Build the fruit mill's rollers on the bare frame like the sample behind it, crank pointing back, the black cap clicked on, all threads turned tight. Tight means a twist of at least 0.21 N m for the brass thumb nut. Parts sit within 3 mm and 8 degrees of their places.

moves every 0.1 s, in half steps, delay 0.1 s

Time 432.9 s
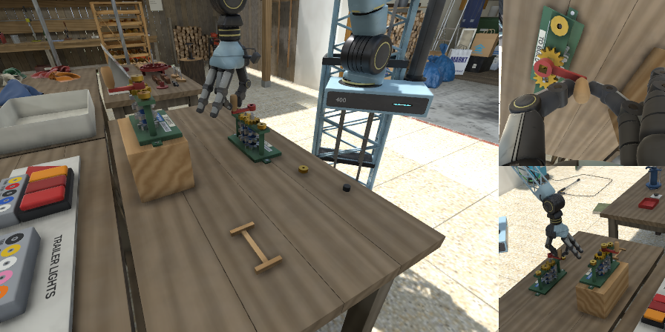C531 R489561447500600500435500424015t500479675i530608671m500518677r470608670e572420484

hold
R498506504498502499500
R499514508498504499500
R499520506
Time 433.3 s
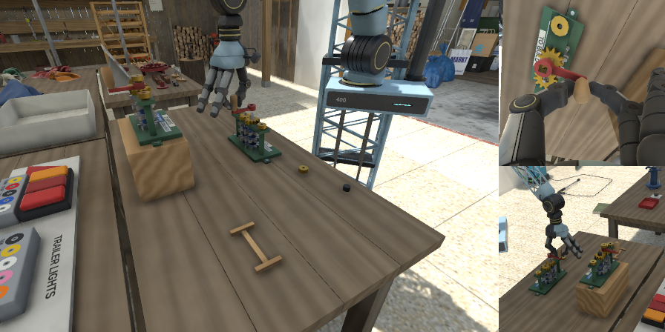C531 R489561447500600500435500424015t500479675i530608671m500518677r470608670e572420484

R501520503
R500520500
R500520500
R500520500
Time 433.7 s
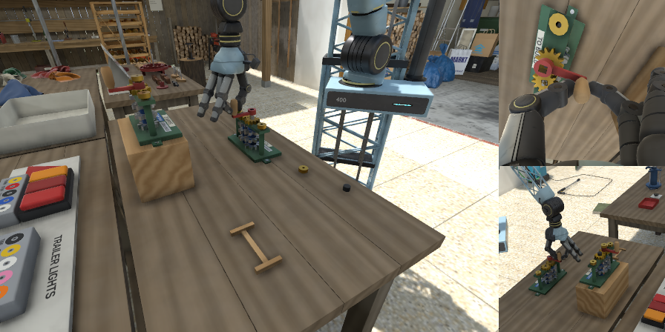C531 R489566448500600500434500425015t500479675i530608671m500518677r470608670e570421483

R502520501
R502516501
hold
R502500501
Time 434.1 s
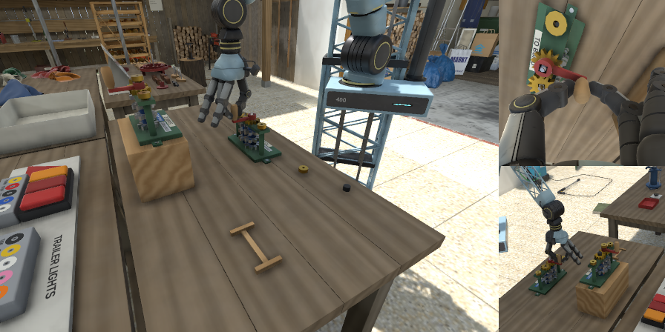C531 R489570448500600500434500425015t500479675i530608671m500518677r470608670e568422481

hold
Rt500519492m500470486
Rt500508497m500487495
Rt500499500m500499500
Rm500501500
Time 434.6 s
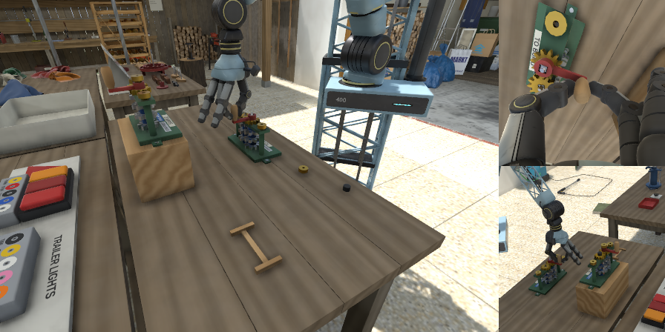C531 R489570448500600499434499425016t500479675i530608671m500519678r470608670e568422481

Rt500499500
Rt500499500
Rt500497500m500500499
Rt500493500i500504497m500505499r500504497
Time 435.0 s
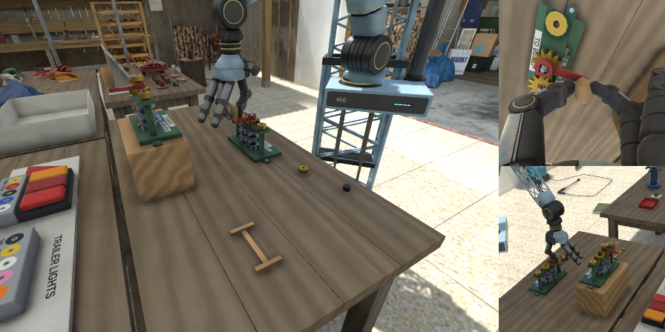C531 R489570448500600500434499425020t500478675i530608671m500521678r470608670e568422481

Rt500490500i500508495m500510499r500509494
Rt500488500i500506496m500513500r500513490
Rt500489501i500511491m500511501r500511491
Ri500509492r500508493
